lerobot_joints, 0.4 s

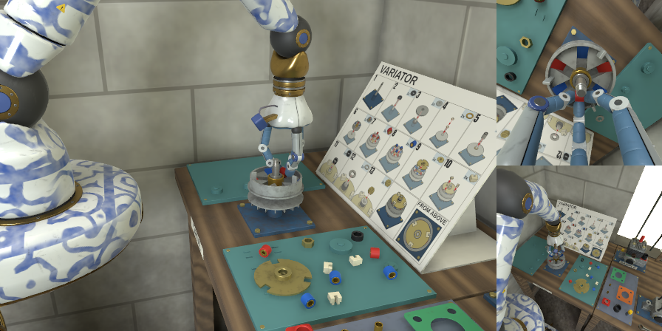R joints -1 34 11 104 -9 43 -78, 516 74 902, 0 0 -100, -7 100 0, 9, tips 0 -14 147, 13 8 146, -7 4 146. Torso joints 545. Base. Camera 205 -702 1265, 26 88 -40, 96 -29 0
{"j1.pos": -0.9, "j2.pos": 33.8, "j3.pos": 10.7, "j4.pos": 103.7, "j5.pos": -9.0, "j6.pos": 43.4, "j7.pos": -77.6, "grip.pos": 6, "thumb_x.pos": 0.0, "thumb_y.pos": -14.2, "thumb_z.pos": 146.5, "index_x.pos": 12.6, "index_y.pos": 8.2, "index_z.pos": 145.9, "middle_x.pos": -7.0, "middle_y.pos": 3.8, "middle_z.pos": 145.6, "t1.pos": 544.6, "forward.pos": 0.0, "left.pos": 0.0, "turn_left.pos": 0.0}

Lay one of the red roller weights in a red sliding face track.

{"j1.pos": -1.0, "j2.pos": 34.1, "j3.pos": 10.6, "j4.pos": 103.8, "j5.pos": -9.1, "j6.pos": 42.9, "j7.pos": -77.5, "grip.pos": 0, "thumb_x.pos": 0.0, "thumb_y.pos": -7.2, "thumb_z.pos": 143.5, "index_x.pos": 5.1, "index_y.pos": 1.1, "index_z.pos": 141.4, "middle_x.pos": -1.7, "middle_y.pos": 0.9, "middle_z.pos": 142.5, "t1.pos": 544.5, "forward.pos": -0.1, "left.pos": 0.0, "turn_left.pos": 0.0}
